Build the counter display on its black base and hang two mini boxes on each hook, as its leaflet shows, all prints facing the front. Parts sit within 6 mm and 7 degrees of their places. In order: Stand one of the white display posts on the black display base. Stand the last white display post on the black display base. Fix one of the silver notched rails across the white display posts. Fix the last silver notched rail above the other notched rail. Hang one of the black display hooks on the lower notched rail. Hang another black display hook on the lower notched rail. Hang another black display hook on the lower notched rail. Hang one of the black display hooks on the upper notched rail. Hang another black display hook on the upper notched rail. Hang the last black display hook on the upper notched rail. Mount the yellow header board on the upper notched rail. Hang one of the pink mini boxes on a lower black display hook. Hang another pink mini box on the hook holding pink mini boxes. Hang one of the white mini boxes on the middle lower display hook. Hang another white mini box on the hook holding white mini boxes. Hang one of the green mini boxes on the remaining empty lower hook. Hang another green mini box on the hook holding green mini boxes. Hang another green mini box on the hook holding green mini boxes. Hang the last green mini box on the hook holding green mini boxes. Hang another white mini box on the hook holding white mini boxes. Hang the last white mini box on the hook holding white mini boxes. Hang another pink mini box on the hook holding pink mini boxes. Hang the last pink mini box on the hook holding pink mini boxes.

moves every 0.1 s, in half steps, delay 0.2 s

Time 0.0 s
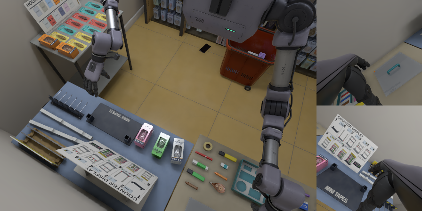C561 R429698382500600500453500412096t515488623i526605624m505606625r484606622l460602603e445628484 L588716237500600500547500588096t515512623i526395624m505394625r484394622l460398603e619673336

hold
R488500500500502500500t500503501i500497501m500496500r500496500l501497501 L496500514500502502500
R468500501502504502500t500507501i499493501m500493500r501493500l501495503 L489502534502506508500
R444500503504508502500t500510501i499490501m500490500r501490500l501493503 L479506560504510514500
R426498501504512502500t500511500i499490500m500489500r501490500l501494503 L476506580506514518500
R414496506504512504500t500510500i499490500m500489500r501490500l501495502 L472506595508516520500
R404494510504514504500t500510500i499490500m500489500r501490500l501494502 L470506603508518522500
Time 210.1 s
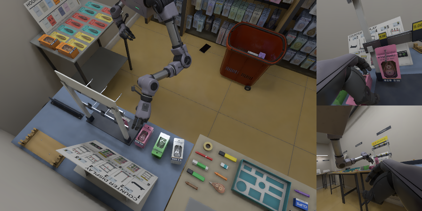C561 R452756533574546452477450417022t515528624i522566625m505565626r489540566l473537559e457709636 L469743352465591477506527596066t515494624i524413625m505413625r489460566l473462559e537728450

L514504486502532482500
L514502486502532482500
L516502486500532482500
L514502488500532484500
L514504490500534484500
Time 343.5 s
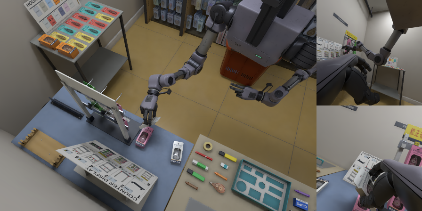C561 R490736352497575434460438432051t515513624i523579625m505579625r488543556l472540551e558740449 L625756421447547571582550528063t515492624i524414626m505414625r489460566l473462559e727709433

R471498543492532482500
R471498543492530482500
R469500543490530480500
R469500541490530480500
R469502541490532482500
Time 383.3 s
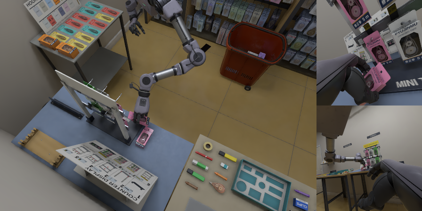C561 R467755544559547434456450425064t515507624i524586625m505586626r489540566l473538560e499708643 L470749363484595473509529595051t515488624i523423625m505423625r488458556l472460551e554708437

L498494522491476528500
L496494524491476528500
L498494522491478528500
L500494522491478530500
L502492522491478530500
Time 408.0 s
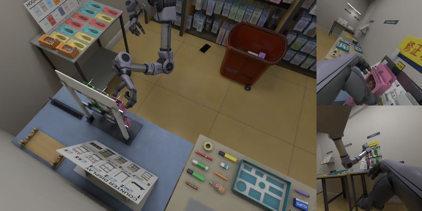C561 R467755544559547434456450425064t515507624i524586625m505586626r489540566l473538560e499708643 L456698359455533417413501549064t515493624i524414625m505414625r489460563l473462557e511731443

L539500569
L544500579
L543500575
L539500569
L531500555
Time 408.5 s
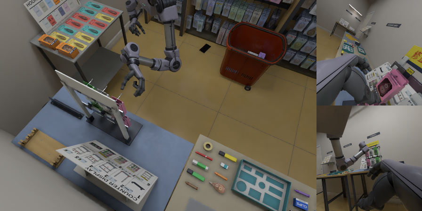C561 R467755544559547434456450425064t515507624i524586625m505586626r489540566l473538560e499708643 L466698377454533417413501549063t515492625i524414625m505414626r489460566l473462559e522734449

L523500542
L514500526
hold
hold
hold
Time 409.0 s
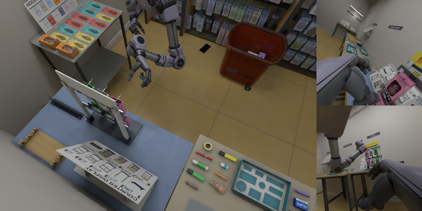C561 R467755544559547434456450425064t515507624i524586625m505586626r489540566l473538560e499708643 L473698389454533417413501549063t515492625i524414625m505414626r489460566l473462559e530737457

hold
hold
hold
hold
hold
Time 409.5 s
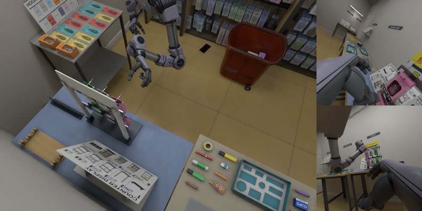C561 R467755544559547434456450425064t515507624i524586625m505586626r489540566l473538560e499708643 L473698389454533417413501549063t515492625i524414625m505414626r489460566l473462559e530737457

hold
hold
hold
hold
hold
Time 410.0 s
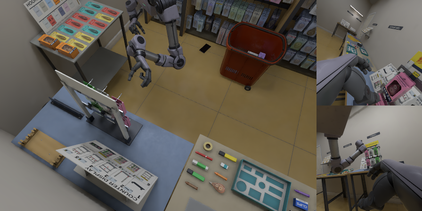C561 R467755544559547434456450425064t515507624i524586625m505586626r489540566l473538560e499708643 L473698389454533417413501549063t515492625i524414625m505414626r489460566l473462559e530737457

done
